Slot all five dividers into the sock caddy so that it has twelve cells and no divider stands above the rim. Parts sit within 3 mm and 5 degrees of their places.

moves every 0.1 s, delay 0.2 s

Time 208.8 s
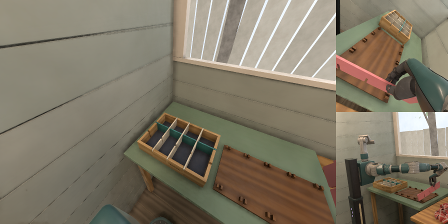C542 R655612276498600497415500553001t515538624i525553625m506554625r490542556l478541552e621554212

R466476511497511501500
R453490514499515501500e499496470
R447498516500518501500e498499468
R446500517500518501500e497502472
R446501517500518501500e497501478
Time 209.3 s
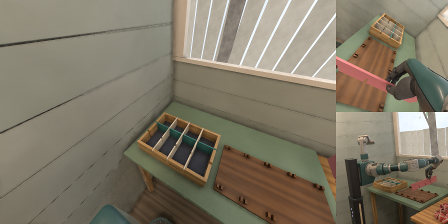C542 R639598281494600493425500567001t515538624i525553625m506554625r490542556l478541552e620550201

R445502518500519500500
R445502517500519500500
R446501517501518501500
R447501517501518501500
R446501517500518501500e500493505
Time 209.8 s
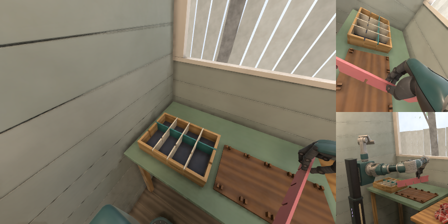C542 R612599290492600495451501587001t515538624i525553625m506554625r490542556l478541552e619551193

R446501517500518500500e500487512
R446501517500518500500
R447501517501519501500
R447501517501519501500t503519493i496488495r500501499l500501499
R447501517500519501500
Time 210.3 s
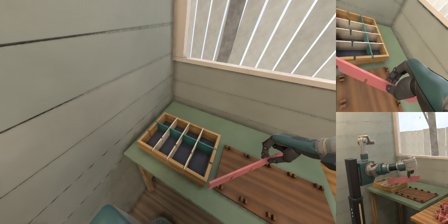C542 R585600300490600498481500598001t515538624i525553625m506554625r490542556l478541552e619544201

R447501517500518501500e493477550
R447501517500518501500
R447501517501519500500
R447501517501519500500
R447500517501519501500e469484567
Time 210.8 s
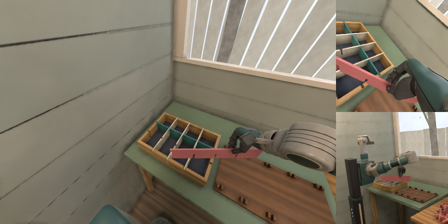C542 R558601309489599501513500599001t515538624i524553626m506554625r490543555l478542551e615533228

R447501517500519501500e461485567
R449502517501518500500e455489564
R455509514501515500500e457499555
R464516511501512500500e464507544
R479519506500507501500e478510527
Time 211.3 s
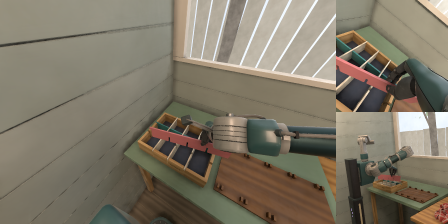C543 R532602318490599506544499590001t515538624i524553626m506554625r490543555l478542551e595527261

R492515502500503501500
R499508499t504519492i497487494m499494497
R499502499
hold
hold
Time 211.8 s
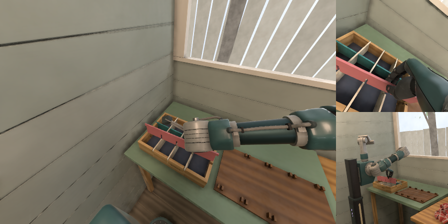C543 R525609320489599507552500585001t515537624i524552625m506554625r490543555l478542551e589530269

hold
hold
R499500500
hold
R499500500
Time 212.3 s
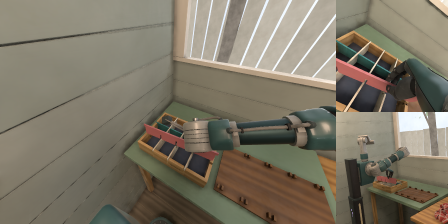C543 R525609320489599507552500585001t515537624i524552625m505554625r490543555l478542551e589530269

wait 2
R499500499501502500500
R499501499502503500500
R498501499502504501500
R498501499502505501500
R499500499502504501500
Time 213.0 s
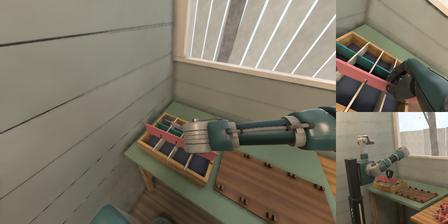C543 R525610320489599509554498584001t515537624i524552625m505554625r490543555l478542551e588531270

R499500499502503500500
Rt504519493i496487494
hold
R498500500
hold
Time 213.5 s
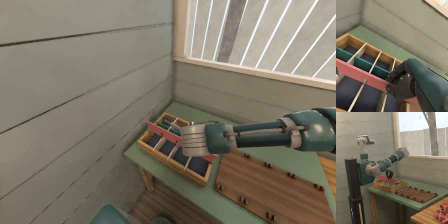C543 R525610320489599512559497581001t515537624i524552625m505554625r490543555l478542551e588532270

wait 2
R498501500
R498502500
R498503500
R498503500
R498504500
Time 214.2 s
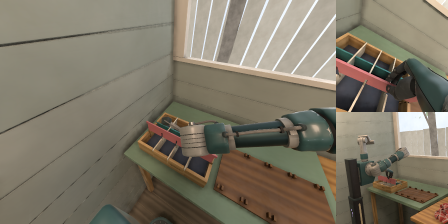C543 R524611320489599512559497581001t515537624i524552625m505554624r490543555l478542551e587532271

R498505499
R498505499499499499500
R498504499
R498504500
R499504501
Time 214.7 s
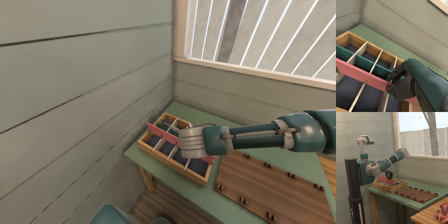C543 R524613320490599511558497581001t515537624i524552625m505554624r490543555l478542551e587534272

hold
hold
hold
R499500499
R499502499501501501500
R499504499
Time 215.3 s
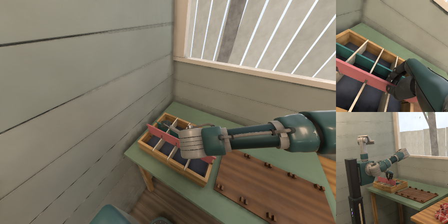C543 R524615320490599511558497581001t515537624i524552625m505554624r490543555l478542551e587535272

R499504499501500502500
R499504500501500502500
R500504499
R500505499501500501500
R500504498e501501499
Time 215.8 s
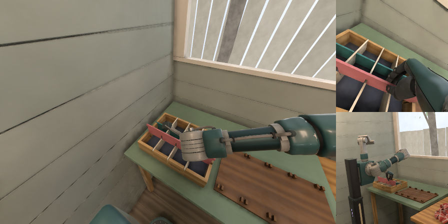C543 R524617320487598512559498581001t515537624i524552625m505554624r490543555l478542551e588537272

R500504498500500500500
R499504499
R499506500499500499500
R499506500
R499505500
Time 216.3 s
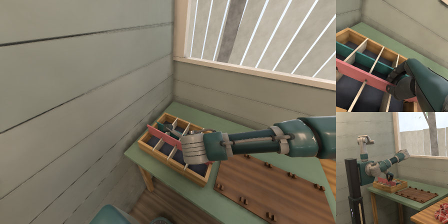C543 R525619320487598512559498581001t515537624i524552625m505554624r490543555l478542551e588538273

R499505500500500499500
R499505500499500498500i496486493m501494498
R498505500
R498505499
R499505499i498487495m499496498
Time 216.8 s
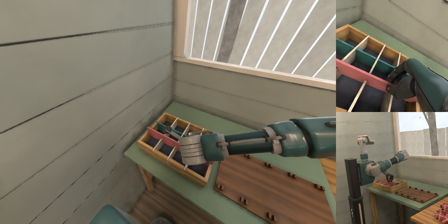C543 R525622320489599511559497581001t515537624i522552625m507554625r490543555l478542551e586539274

R499506499
R499506499
R499506499
R500506499
R500506499e502512501
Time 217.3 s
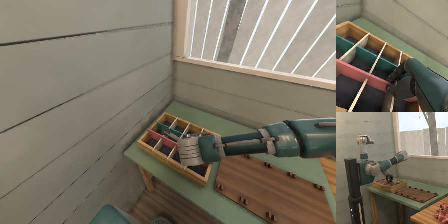C543 R524625320489599511559497581001t515537624i521552626m506554625r490543555l478542551e586542275

R499505499e505515500
R499505500e504515500
R499506500
R499505499t503519493i499487494m500494497
hold
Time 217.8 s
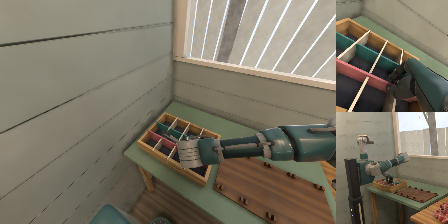C543 R524628320490599511559497581001t515537624i521552626m506554625r490543555l478542551e587548276

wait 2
Rt501512497i499492497m499497499
Rt500502500i500499500m500499500
Rt500499500i500501500m500501500
Ri499501500m500502500
Rt500498499i499502499m500502499
Ri499502500m500503500
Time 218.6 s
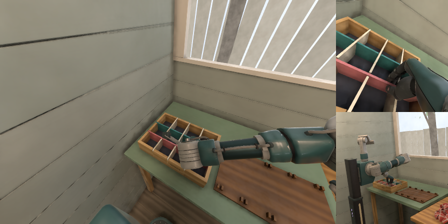C543 R525629320489599511559497581005t515535625i522554626m507556625r490543555l478542551e588548276

Rt500493500i500511500m500507500r500499502l500499502
Rt500495500i501509500r500499504l500499503
Rt500498500i502506500r500498507l501498506
Rl501499503
R499498500i501500500m499501500
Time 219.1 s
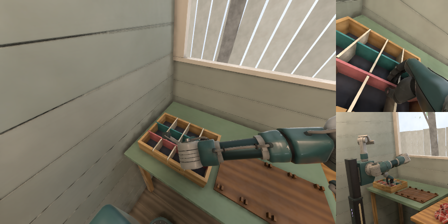C543 R525629320489599511559497581018t515530624i523563625m507563625r490541560l478541554e587548276

R499492500r500500502l500500502
R499481500r500500502
R500467499r500500502
R504457496t500495500i500505500m500505500r500500502l500500502e507470485
R510451492t500489500i500511500m500510500
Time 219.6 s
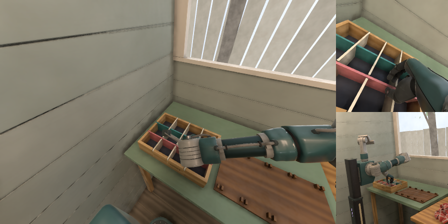C543 R525622320489599511559497581018t515531624i524563625m506564625r490540564l478540558e589544274

R516450489m500510500
R519454488l501499501
R518463488
R512474491e511485477
R506485495
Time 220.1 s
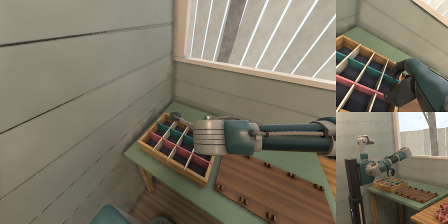C542 R533598315489599511559497581040t515520624i524574625m506575625r490540566l479539560e597530260

R502493499
hold
R499500500
hold
R498500499500500499500
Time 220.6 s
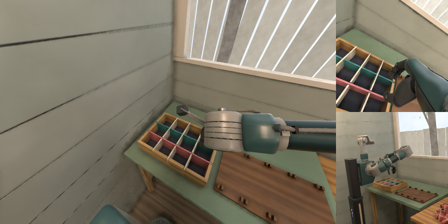C542 R535594314489599511559497581040t515520624i524574625m506575625r490540566l479539560e599527256

hold
hold
hold
hold
hold
hold
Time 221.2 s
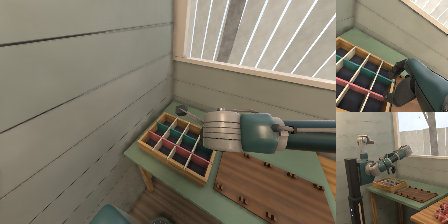C542 R535594314490599511559497581040t515520624i524574625m506575625r490540566l479539560e599527256

hold
hold
hold
hold
hold
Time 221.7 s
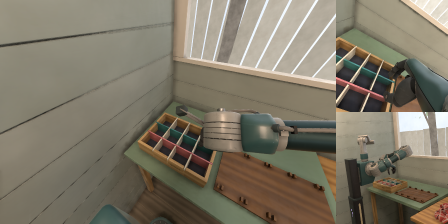C542 R535594314490599511559497581040t515520624i524574625m506575625r490540566l479539560e599527256

done
